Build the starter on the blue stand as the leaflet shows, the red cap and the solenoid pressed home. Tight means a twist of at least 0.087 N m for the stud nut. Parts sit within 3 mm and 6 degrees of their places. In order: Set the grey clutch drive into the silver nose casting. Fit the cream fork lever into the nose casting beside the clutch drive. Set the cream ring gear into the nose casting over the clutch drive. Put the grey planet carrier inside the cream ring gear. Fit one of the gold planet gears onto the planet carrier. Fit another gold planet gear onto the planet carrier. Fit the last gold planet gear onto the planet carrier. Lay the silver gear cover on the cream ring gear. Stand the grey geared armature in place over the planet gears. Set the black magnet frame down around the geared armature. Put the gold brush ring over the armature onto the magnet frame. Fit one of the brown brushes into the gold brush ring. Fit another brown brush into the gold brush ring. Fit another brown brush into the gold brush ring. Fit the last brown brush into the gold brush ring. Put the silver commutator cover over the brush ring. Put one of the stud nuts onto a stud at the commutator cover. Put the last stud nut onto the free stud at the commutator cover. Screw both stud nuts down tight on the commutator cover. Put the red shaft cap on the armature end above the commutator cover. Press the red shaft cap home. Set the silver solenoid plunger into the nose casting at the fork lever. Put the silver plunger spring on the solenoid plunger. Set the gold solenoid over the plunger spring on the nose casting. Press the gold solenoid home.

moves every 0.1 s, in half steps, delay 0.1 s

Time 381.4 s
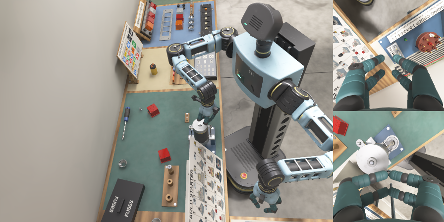C552 R512777436501600501564498576000t519492609i519508609m481506608r481494608e479727507 L550758325502599486579489440015t519516631i519484631m481485631r481515631e619726352

R520536481
hold
R503508499
hold
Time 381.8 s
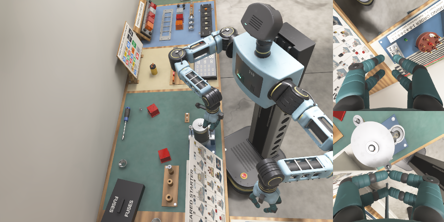C552 R515782432501600501558498581000t519492609i519508609m481506608r481494608e481730500 L550758325502599486579489440015t519516631i519484631m481485631r481515631e619726352

hold
hold
R501502503
R501506503
R502510501501500498500
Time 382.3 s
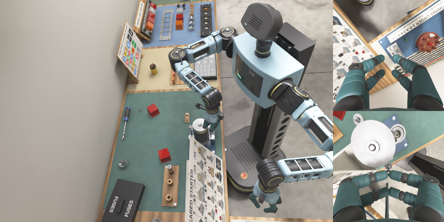C552 R515783432501600501558499581000t519492609i519508609m481506608r481494608e481730500 L550758325502599486579489440015t519516631i519484631m481485631r481515631e619726352

R502512501
R502514501501498498500
R501514503
R501514503
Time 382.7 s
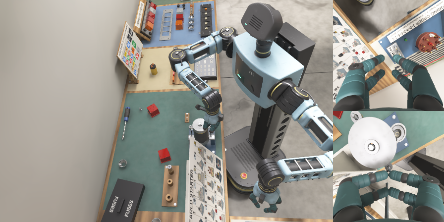C552 R516785431502600501558498582000t519492609i519508609m481506608r481494608e482731500 L550758325502599486579489440015t519516631i519484631m481485631r481515631e619726352

R501514503
R501514503
R501514503
R501512503
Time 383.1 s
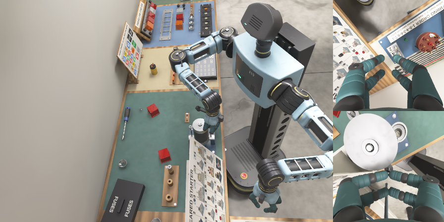C552 R516787431502600501557498582000t519492609i519508609m481506608r481494608e482732500 L550758325502599486579489440015t519516631i519484631m481485631r481515631e619726352

hold
hold
R501498503
R499498502t500501500i500496498
hold
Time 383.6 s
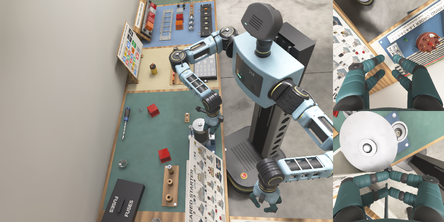C552 R516788431502600501557498582000t519494608i519508608m481506608r481494608e482733500 L550758325502599486579489440015t519516631i519484631m481485631r481515631e619726352

hold
Rm500497499
Rt500501499
hold
Rt500499500i500498498m500500499r500501499
Rt500496501i500502499m500503500r500497500
Rt500494501i500504500m500506501r500494501
Rr500495501
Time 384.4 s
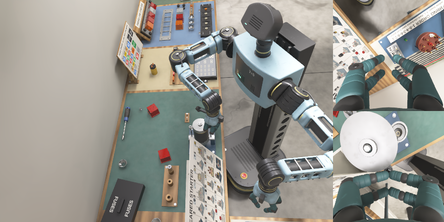C552 R516788431502600501557498582000t519493608i519508608m481507608r481493608e482733500 L550758325502599486579489440015t519516631i519484631m481485631r481515631e619726352

Rr500497501
R501498503t500497501
R501488503
R499476502t500498501
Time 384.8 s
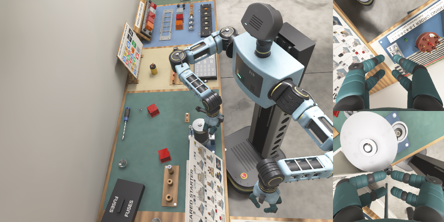C552 R516788431502600501557498582007t519489608i519512609m481512609r481488609e482732500 L550758325502599486579489440015t519516631i519484631m481485631r481515631e619726352

R499460502t500499501
R501452503t500501500
R503452503
R503460503
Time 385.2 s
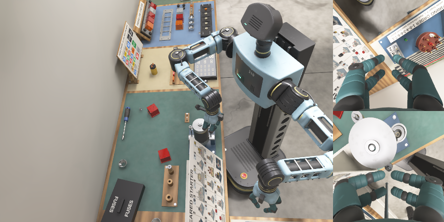C552 R515783431502600501557498582008t519487609i519512609m481512609r481488609e481730500 L550758325502599486579489440015t519516631i519484631m481485631r481515631e619726352

R501474503
hold
hold
hold
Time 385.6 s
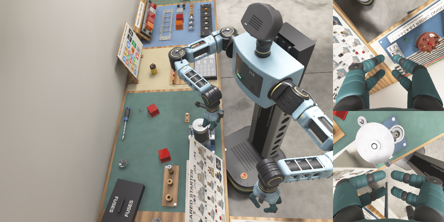C552 R516778431502600501557498582007t519488609i519512609m481512609r481488609e481728500 L550758325502599486579489440015t519516631i519484631m481485631r481515631e619726352

R499496506500502500500t500499500i500501500m500501500r500499500
R488490521500514500500
R472484542500528500500
R453484569499544502500
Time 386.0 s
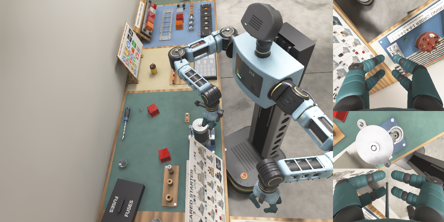C552 R515777433502600501560498580009t519487609i519512609m481513609r481488609e481728500 L550758325502599486579489440015t519516631i519484631m481485631r481515631e619726352

R438488592499558502500
R426496609500568500500
R420504617500574500500
R420524617500576500500
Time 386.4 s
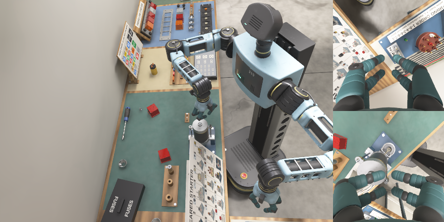C552 R505776446502600499582499558009t519487609i519513609m481513609r481488609e478727515 L550758325502599486579489440015t519516631i519484631m481485631r481515631e619726352

R422544612502578501500
R430572600502578501500
R433592588502578501500
R439606580502576501500
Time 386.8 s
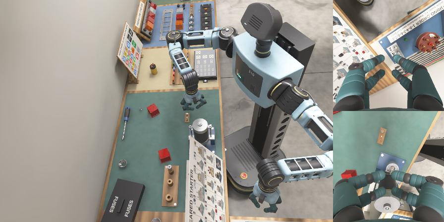C552 R493783463502600498598499519009t519487609i519513609m481513609r481488609e478730537 L550758325502599486579489440015t519516631i519484631m481485631r481515631e619726352

R442612574502576501500
R447616572502576501500
R452618570501576503500
R462616564501572503500
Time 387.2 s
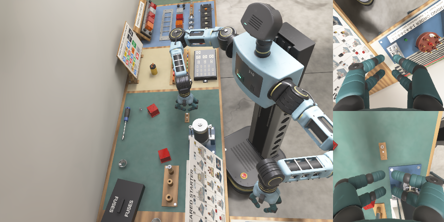C552 R483801474502600499597498477009t519487609i519513609m481513609r481488609e483737550 L550758325502599486579489440015t519516631i519484631m481485631r481515631e619726352

R474610552501566503500e520528529
R485594537502550501500
R494572522502532501500
R499544511
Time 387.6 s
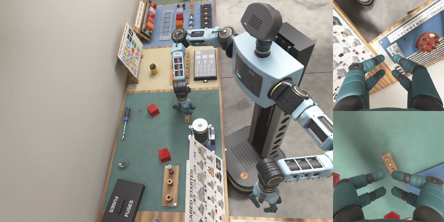C552 R479818482501600500584499446009t519487609i519513609m481513609r481488609e486742555 L550758325502599486579489440015t519516631i519484631m481485631r481515631e619726352

hold
R501506503499502502500
hold
hold
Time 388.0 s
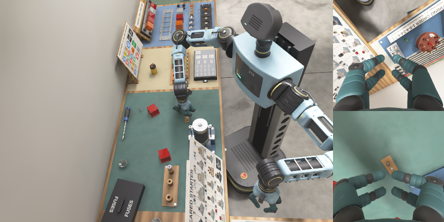C552 R479822483500600500582500442009t519487609i519513609m481513609r481488609e487743555 L550758325502599486579489440015t519516631i519484631m481485631r481515631e619726352

hold
R501514503
R501528503
R501544503
R501548503
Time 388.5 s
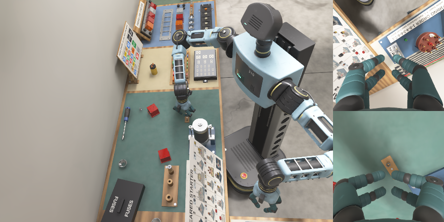C552 R479824483500600500582500442009t519487609i519513609m481513609r481488609e487744555 L550758325502599486579489440015t519516631i519484631m481485631r481515631e619726352

R502544501
R501536503
hold
hold
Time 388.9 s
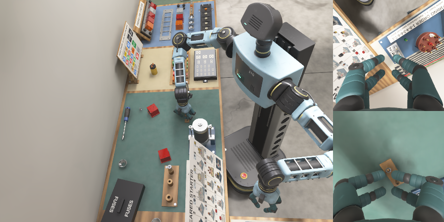C552 R478831483500600500582500442009t519487609i519513609m481513609r481488609e487747553 L550758325502599486579489440015t519516631i519484631m481485631r481515631e619726352

hold
hold
Rt500505500i500495500m500495500r500505500
hold
Rt500505500i500495500m500495500r500505500
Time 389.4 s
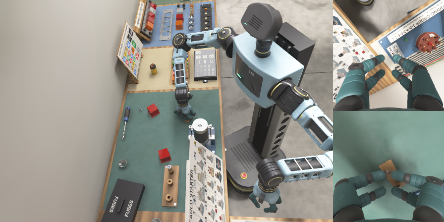C552 R478832483500600500582500442008t519488609i519512609m481512609r481488609e487748553 L550758325502599486579489440015t519516631i519484631m481485631r481515631e619726352

Rt500505500i500495500m500495500r500505500
Rt500501499i500499499m500499499r500501499
Rt500502498i500497497m500497497r500502498
Rt500502497i500496496r500503497
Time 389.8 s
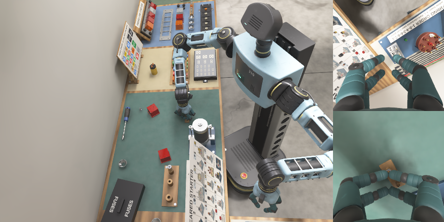C552 R478832483500600500582500442000t519492610i519509610m481507610r481493609e487748553 L550758325502599486579489440015t519516631i519484631m481485631r481515631e619726352

Rt500503498i500495497m500496498
Rm500497498
hold
hold
hold
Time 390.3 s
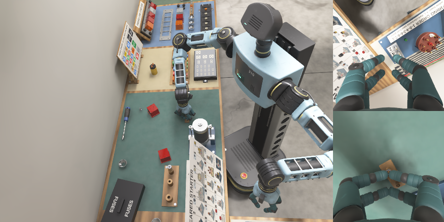C552 R478832483500600500582500442000t519492609i519508609m481506608r481494608e487748553 L550758325502599486579489440015t519516631i519484631m481485631r481515631e619726352

hold
hold
R502498501
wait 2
R499498502
R499496502
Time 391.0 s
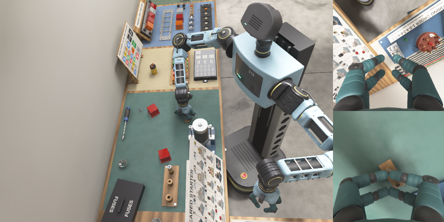C552 R479832483500600500582500442000t519492609i519509610m481506608r481494608e487748553 L550758325502599486579489440015t519516631i519484631m481485631r481515631e619726352

R501484503
R501472503
R501462503
R501460503
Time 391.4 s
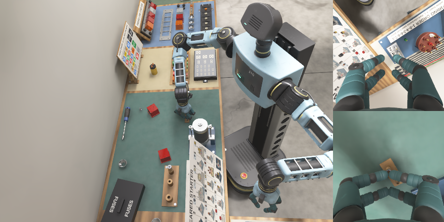C552 R478829483500600500582500442000t519492609i519509610m481506608r481494608e487747554 L550758325502599486579489440015t519516631i519484631m481485631r481515631e619726352

R501470503
R501482503
hold
hold
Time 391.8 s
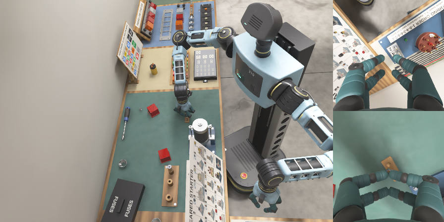C552 R478825483500600500582500442000t519492609i519509610m481506608r481494608e487745555 L550758325502599486579489440015t519516631i519484631m481485631r481515631e619726352

hold
R500474500
R502446496500504500500
R503412484500512500500e490468498
R503390469498520499500
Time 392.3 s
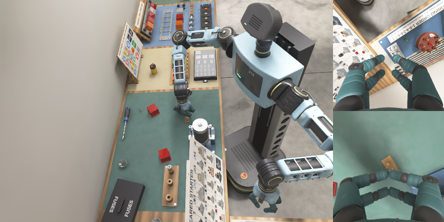C552 R478822483500600500581500442000t519492609i519509610m481506608r481494608e487744555 L550758325502599486579489440015t519516631i519484631m481485631r481515631e619726352

R505380447499526497500
R507376428497528497500
R508378416497530497500
R508378411496530498500i500494495
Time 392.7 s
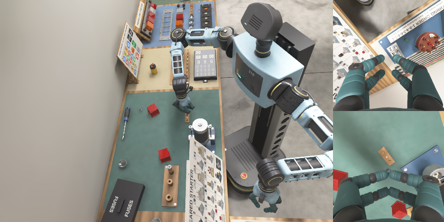C552 R479804476500600499574499432000t519492609i519509610m481506608r481494608e484739552 L550758325502599486579489440015t519516631i519484631m481485631r481515631e619726352

R508380407498532499500
R509386403498532499500
R511404390496530498500e477464386
R511426380496530498500e484464381
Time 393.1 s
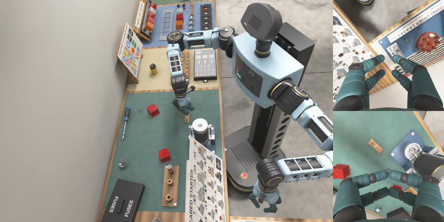C552 R480785461501600498561498421000t519492609i519508609m481506608r481494608e479734539 L550758325502599486579489440015t519516631i519484631m481485631r481515631e619726352

R513462376496528498500e494480378
R511496384496526498500e502494384
R509524414496520500500
R505540445496514500500
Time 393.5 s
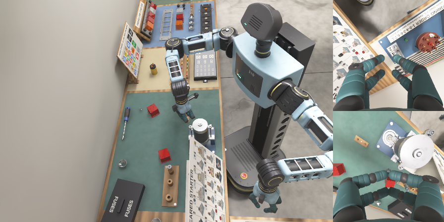C552 R481777442501600497548497412000t519492610i519508609m481506608r481494608e477730520 L550758325502599486579489440015t519516631i519484631m481485631r481515631e619726352

R503534475
R501522494
hold
hold
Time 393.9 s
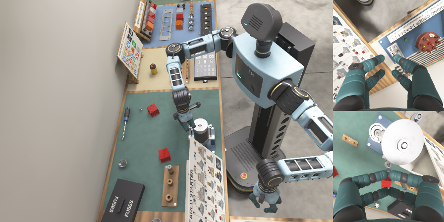C552 R482782434501600495542495410000t519492610i519508609m481506608r481494608e478732513 L550758325502599486579489440015t519516631i519484631m481485631r481515631e619727352

Ri500495497
hold
R502502501505500503500
R502506501513500506500
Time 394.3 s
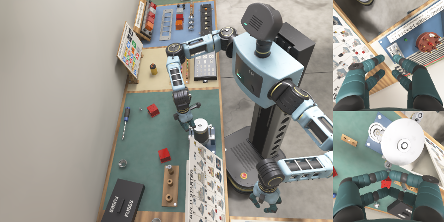C552 R482782434501600495542495410000t519492610i519508609m481506608r481494608e478732513 L550758325502599486579489440015t519516631i519484631m481485631r481515631e619727352

R504510500517502510500
R503512499519502511500
R504514502516502509500
R501514503
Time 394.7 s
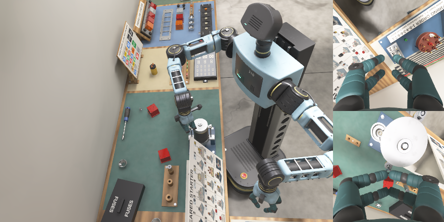C552 R482784434497600503542504409000t519492610i519508609m481506608r481494608e479731509 L550758325502599486579489440015t519516631i519484631m481485631r481515631e619727352

R500516504
R501514503
R501514503
R501514503
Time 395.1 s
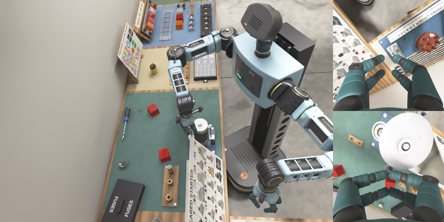C552 R482786434495600507541508409000t519492610i519508609m481506608r481494608e479731507 L550758325502599486579489440015t519516631i519484631m481485631r481515631e619726352

R501512503
hold
hold
hold
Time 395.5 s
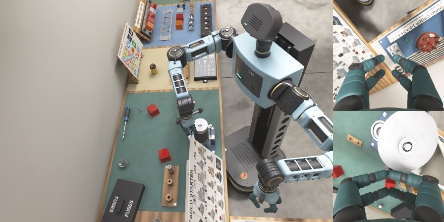C552 R482788434495600507541509409000t519492610i519508609m481506608r481494608e479732507 L550758325502599486579489440015t519516631i519484631m481485631r481515631e619726352

Rt500502499i500498499m500499499r500501499
Rt500500501i500500501m500501500r500501500
Rt500498500i500502500m500502500r500498500
Rt500496500i500504500m500504500r500496500
Rm500503500
hold
Ri500502500
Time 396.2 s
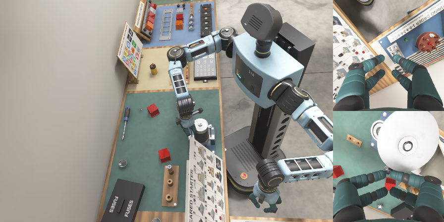C552 R482788434495600507541508409007t519488610i519511609m481510608r481490608e479732507 L550758325502599486579489440015t519516631i519484631m481485631r481515631e619726352

hold
R503494503
R503484503
R501468503
R501454503
R501448503i500499500m500501500r500499500
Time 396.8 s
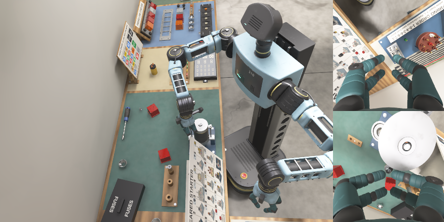C552 R482787434495600507541508409009t519488610i519513609m481511609r481490608e479732507 L550758325502599486579489440015t519516631i519484631m481485631r481515631e619727352

R501452503t500500499
R501464503r500499501
R501478503
hold
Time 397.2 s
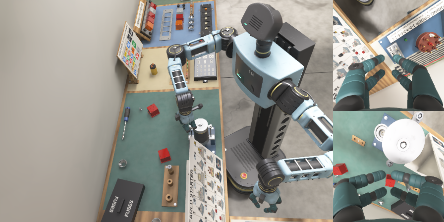C552 R482779434495600507541508409008t519488609i519512609m481511609r481489608e479728507 L550758325502599486579489440015t519516631i519484631m481485631r481515631e619727352

hold
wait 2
Lt500502501i500497501m500497501r500503501
Lt500514504i500485504m500485504r500515504
Lt500532504i500467504m500467504r500533504
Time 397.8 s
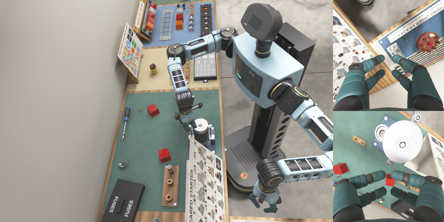C552 R482778434495600507541508409008t519488609i519512609m481511609r481488609e479728507 L550758325502599486579489440016t519516631i519484631m481485631r481516631e619726352

Lt500543500i500457500m500456500r500544500
Lt500537496i500462497m500461497r500539497
Lr500525495
Li500488497
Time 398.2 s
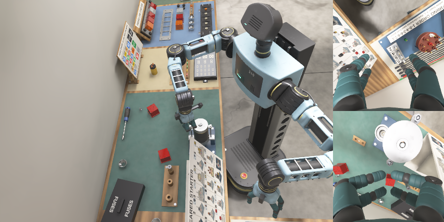C552 R482778434495600507541508409008t519488609i519512609m481511609r481488609e479728507 L550758325502599486579489440103t519561633i519442633m481441634r481559634e619727352

hold
hold
R512494503501474498500t500501500 Lt500488500i500511500m500511499r500489500
R522490504503448495500 L499498506r500488500
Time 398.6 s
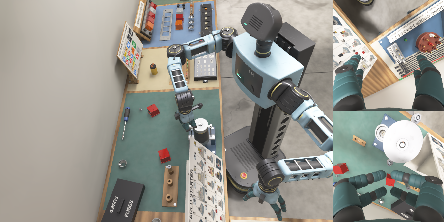C552 R482778434495600507542508409008t519488609i519512609m481511609r481488609e479728507 L550758325502599486579489440112t519566631i519435631m481434632r481566631e619727352

R533488504503426493500 L489498524503504499500t500489500i500511500m500510499r500488500
R538488504504418491500 L474498547503508497500t500490499i500510499m500510499r500490499
R538490504506416492500 L456498577506514496500t500489498i500510499m500511499r500489499
R538494504506416492500 L441496599509518495500t500489494i500510496m500511496r500489495
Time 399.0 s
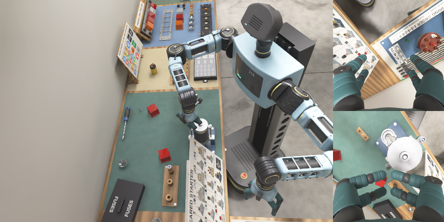C552 R487776434496600507572508431007t519489609i519512609m481511609r481488609e479727506 L548758329503599487578489438085t519550631i519449631m481448631r481551631e619726352

R538496504508416493500 L430496615511522496500t500486486i500511489m500512489r500487488
R539496502508416493500 L425498624511522494500t500484483i500516484m500518483r500483483
R540498503509416495500 L424498628511524494500t499487486i500515484m500515484r500485485e421448490
R541498501509416495500e507482479 L423498630514524493500t500491490i500512487m500512487r500489488e413450493
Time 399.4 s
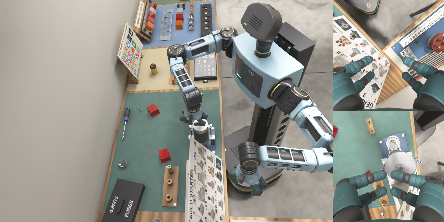C552 R493776434496599509596506471007t519489609i519512609m481511609r481488609e480727505 L537757346505599491570490429051t518531616i519465621m481465620r481534619e611721350

R542498504510416498500e507472479 L423496630514524493500t500492495i500509491m500508492r500492492e403446500
R542498504510416498500e509474476 L423496630512524492500t500491497i500508495m500508495r500492495
R540498503511416501500e509482476 L422496631512524492500t500490499i500509498m500509498r500491498
R540500503511416501500e510488478 L422498631511524494500t500489500i500510499m500510499r500489499
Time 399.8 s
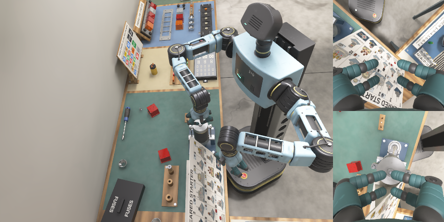C552 R499775434493599512598505517007t519489609i519512609m481511609r481488609e481724501 L525757366509600496560492420028t519521609i519476610m481476610r481523610e596712349

R540500503511416501500 L422498631511524494500t500495500i500511500m500511500r500490500
R542500504510418502500 L423500630512524492500t500496500i500506500m500505500r500495500e378474541
R542498504510418502500 L422496631510524492500i500505500m500505500r500496500
R542502504509416504500 L422496631510524492500t500495497i500505496m500505496r500495496
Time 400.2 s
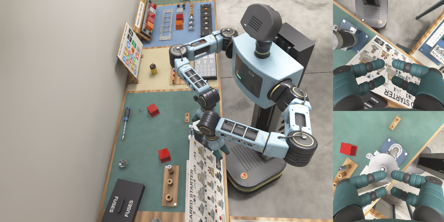C552 R506775434485598513577503564007t519489609i519512609m481511609r481488609e483721497 L511757388514599500547494412010t519512609i519487610m481486609r481513609e573705356

R541506506508416506500 L421498633510524492500t500499499i500501499m500501499r500499499
R540508505507416508500 L421498633510522492500t500500501i500501500m500501500r500499500
R538512504506416507500 L422500631510522492500t500501502r500501502
R536516503506416507500 L422502631509524491500t500501501i500500501
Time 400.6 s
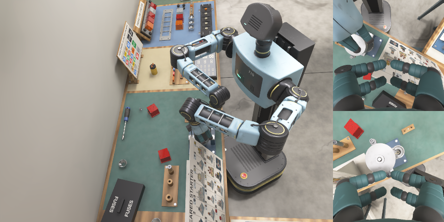C552 R511776435477597509545502589007t519489609i519512609m481511609r481488609e484720495 L500757406519598503537495407006t519511609i519489608m481489608r481511608e558703364

R531522505505416509500 L424516628509524491500
R524528505503420508500 L427532625509524491500
R518536504501436507500 L437564608509524491500
R514538504500458504500 L448594589506522492500
